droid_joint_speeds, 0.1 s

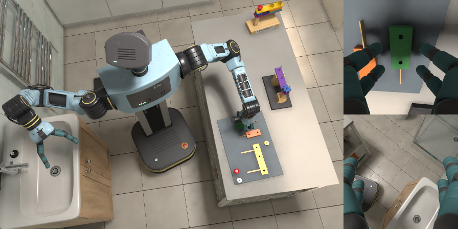R joints 106 134 -42 129 132 -98 78, 219 -407 1356, 66 16 -73, 34 -93 10, 112, tips 19 -66 131, 19 66 131, -19 66 131, -19 -66 131. L joints -25 52 5 107 49 -80 1, 318 420 839, 0 0 -100, -99 16 0, 48, tips 18 33 131, 19 -32 131, -19 -32 131, -19 32 131. Torso joints 809. Base. Camera 668 -76 2379, -35 10 -93, 44 90 -7

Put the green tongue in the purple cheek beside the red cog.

[0.00, 0.00, 0.00, 0.00, 0.00, 0.00, 0.00, 0.00, 0.000, 0.000, 0.000, 0.000, 0.000, 0.000, 0.000, 0.000, 0.000, 0.000, 0.000, 0.000, 0.16, -0.12, -0.23, -0.29, -0.13, 0.19, -0.09, 0.57, 0.000, 0.000, 0.000, 0.000, -0.033, -0.001, 0.000, -0.033, -0.001, 0.000, 0.033, -0.001, 0.000, 0.000, 0.000, 0.00]
